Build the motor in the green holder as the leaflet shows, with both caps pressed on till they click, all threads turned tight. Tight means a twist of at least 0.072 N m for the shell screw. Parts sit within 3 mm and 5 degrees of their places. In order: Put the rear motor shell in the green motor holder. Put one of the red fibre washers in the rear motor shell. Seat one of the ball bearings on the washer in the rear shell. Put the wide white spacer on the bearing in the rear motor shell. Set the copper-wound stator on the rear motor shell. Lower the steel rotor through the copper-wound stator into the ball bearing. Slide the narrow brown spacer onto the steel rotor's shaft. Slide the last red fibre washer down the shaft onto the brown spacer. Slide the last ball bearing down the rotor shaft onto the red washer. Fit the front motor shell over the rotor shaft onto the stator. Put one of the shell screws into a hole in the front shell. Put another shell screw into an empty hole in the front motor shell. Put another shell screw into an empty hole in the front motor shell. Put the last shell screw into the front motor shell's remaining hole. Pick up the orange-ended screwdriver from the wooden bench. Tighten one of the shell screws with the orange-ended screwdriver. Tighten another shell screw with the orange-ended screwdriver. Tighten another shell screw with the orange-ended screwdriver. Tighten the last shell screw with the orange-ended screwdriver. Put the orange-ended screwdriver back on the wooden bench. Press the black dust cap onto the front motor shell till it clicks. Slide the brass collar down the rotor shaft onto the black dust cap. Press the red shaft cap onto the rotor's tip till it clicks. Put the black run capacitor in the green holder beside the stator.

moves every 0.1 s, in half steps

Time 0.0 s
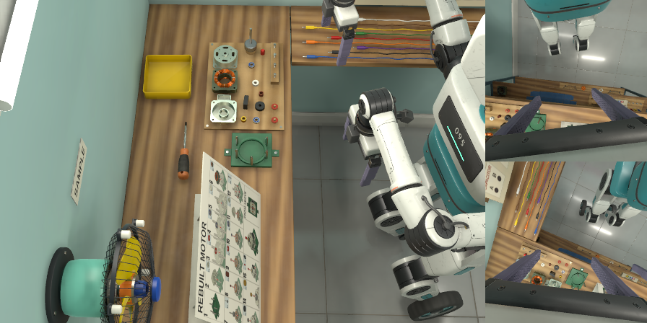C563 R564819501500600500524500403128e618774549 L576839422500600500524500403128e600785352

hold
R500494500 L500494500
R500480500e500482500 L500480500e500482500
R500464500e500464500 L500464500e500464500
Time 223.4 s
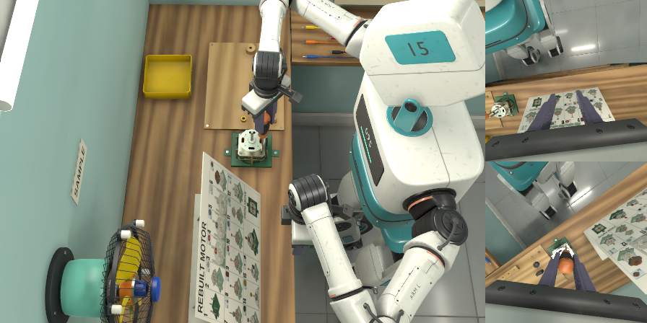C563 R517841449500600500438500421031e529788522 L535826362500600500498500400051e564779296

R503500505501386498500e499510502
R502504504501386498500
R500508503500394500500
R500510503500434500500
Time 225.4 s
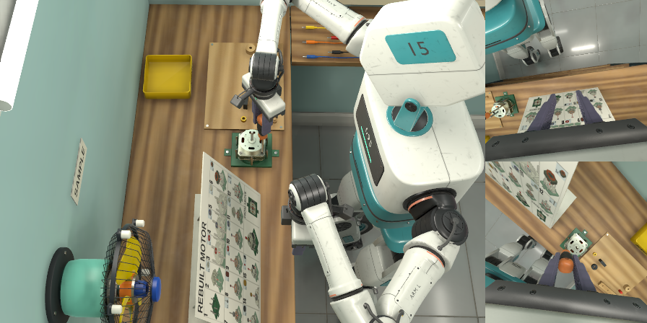C563 R516842449500600500456500590031e530783523 L535827362500600500498500400051e564779296

R499502504500616500500e507486504
R499502504500614500500
R502502504500614500500
R502502504500616500500
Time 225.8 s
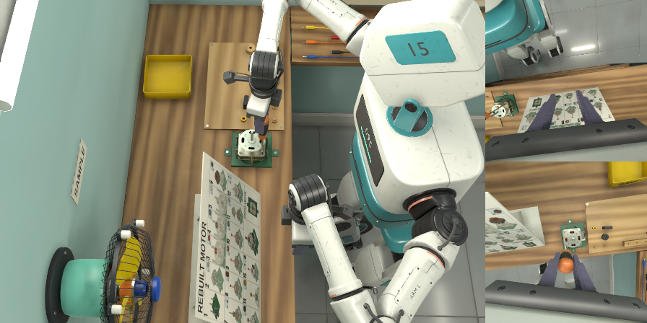C563 R515842450500600500540500592031e532780523 L535826362500600500498500400051e564779296

R503502503500616500500
R503502503500616500500e506486502
R503502503500608500500
R502502501500566500500
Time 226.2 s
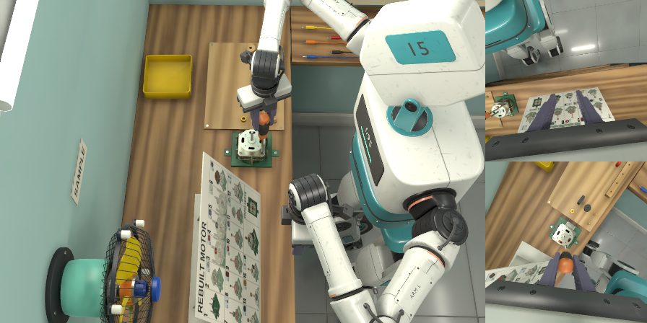C563 R516842451500600500595500530031e533778524 L535826362500600500498500400051e564779296

R500502500500524500500
hold
R500502500
hold
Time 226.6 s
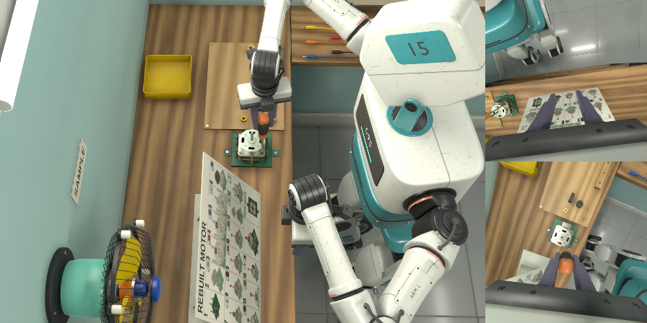C563 R516842451500600500598500520031e533778524 L535826362500600500498500400051e564779296

R500496500500492500500
R500490500500480500500
R498490499500444500500
R497494497500406500500e497502497
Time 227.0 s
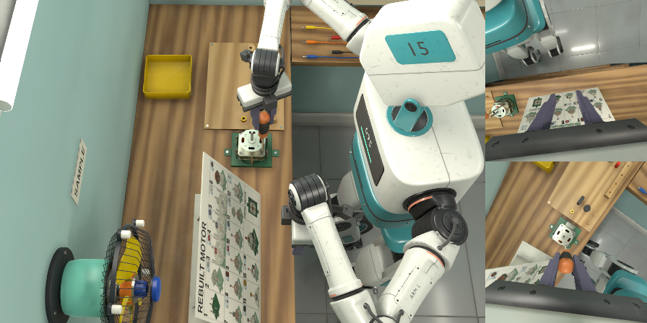C563 R516841451500600500588500548031e533778524 L535826362500600500498500400051e564779296

R495498496500388500500
R495498496499386502500
R497500497499386502500
R498500496500386500500
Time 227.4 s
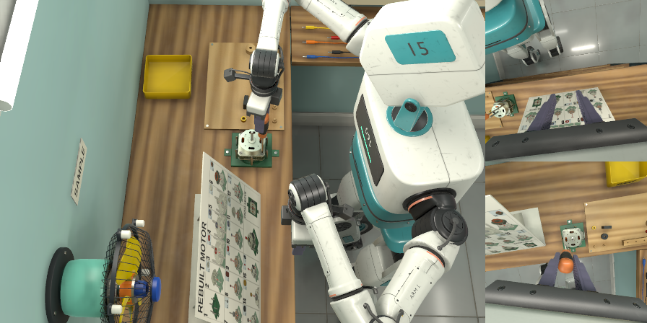C563 R515841450500600500521500598031e532780523 L535826363500600500498500400051e564779296

R500500494500386500500e494508495
R501500496500386500500
R503500497500386500500
R503500497500386500500
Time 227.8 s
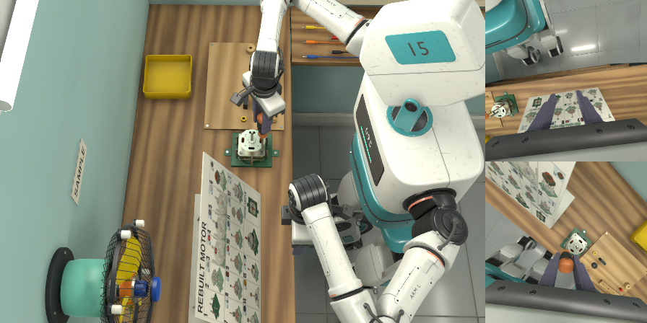C563 R516841449500600500440500580031e530783522 L535826363500600500498500400051e564779296

R504500495500386500500e495508496
R503500497500386500500
R504498498500386500500
R506500500500386500500
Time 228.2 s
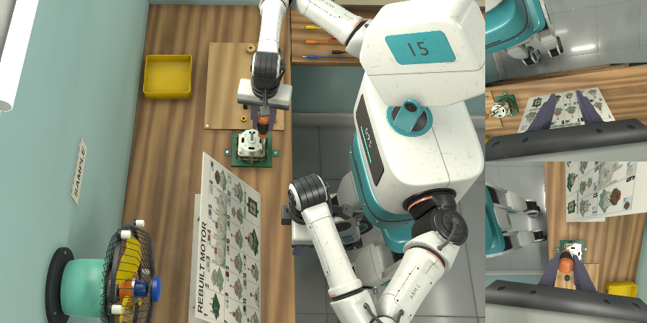C563 R517841448500600500400500506031e529785522 L535826363500600500498500400051e564779296

R504500501500386500500e498506499
R503500503501386498500
R503500503501386498500
R503500503500386500500
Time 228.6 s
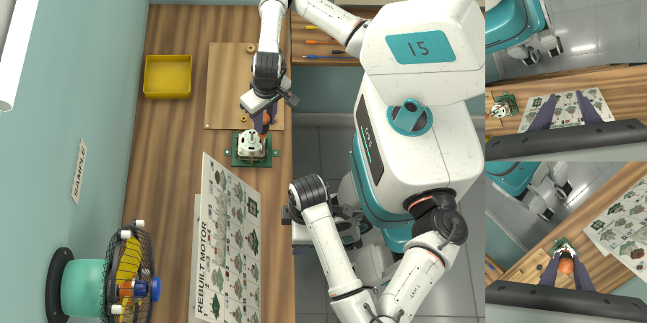C563 R517841449500600500430500428031e529788522 L535826362500600500498500400051e564779296

R503500503500386500500
R502500504500386500500e502506504
R502504504500386500500
R502506504500394500500
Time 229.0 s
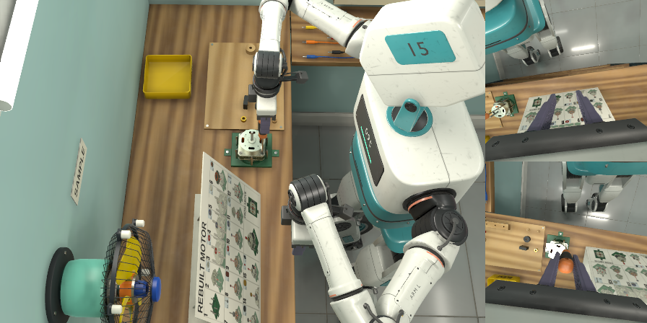C563 R518841450500600500508500400031e529790522 L535827362500600500498500400051e564779296

R500508503500434500500
R499506502500484500500
R500504497500544500500
R500502494502592501500
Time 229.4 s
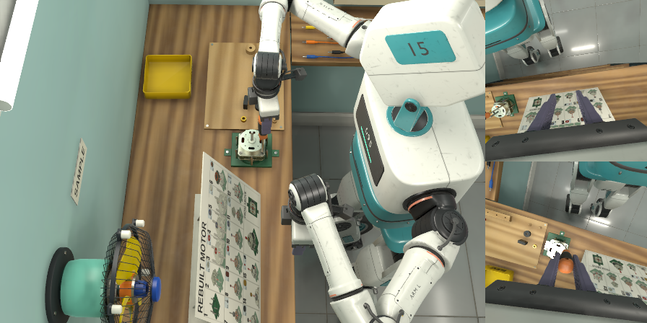C563 R518842450500600500503500400031e529792522 L535826363500600500498500400051e564779296

R500502494502612501500e500484500
R498502496500614500500
R497502497499614502500
R497502497500616500500
